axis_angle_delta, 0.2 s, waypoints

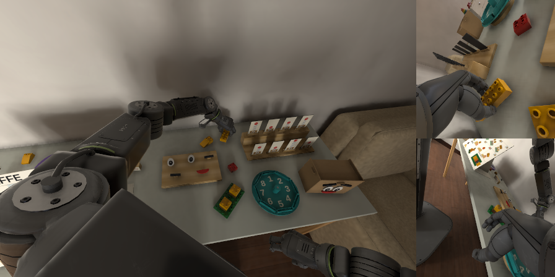R 264 -121 846, -1 0 -100, 7 100 0, 47, tips 13 9 104, 20 68 105, 5 69 105, -9 34 55, -18 32 50. L 632 243 791, 26 5 -97, -19 98 0, 26, tips 13 -19 104, 20 -57 105, 5 -58 105, -8 -34 50, -18 -33 45. Base. Head 31 50. Camera 120 39 1406, 55 33 -77, 52 -86 0

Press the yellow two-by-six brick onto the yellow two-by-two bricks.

right position: 0.0 0.0 0.0; thumb: 0.0 -0.1 0.0; index: 0.0 0.0 0.0; middle: 0.0 0.0 0.0; ring: 0.0 0.0 0.0; little: 0.0 0.0 0.0
left position: -4.0 -2.3 2.3; rotation: -0.05 0.10 -0.99 2.6; gripper: 1.1; thumb: 0.2 -2.4 -0.8; index: -0.2 1.4 -0.4; middle: 0.0 1.0 -0.4; ring: 0.0 -0.1 -0.2; little: 0.0 -0.1 -0.1
base: 0.0 0.0 0.0
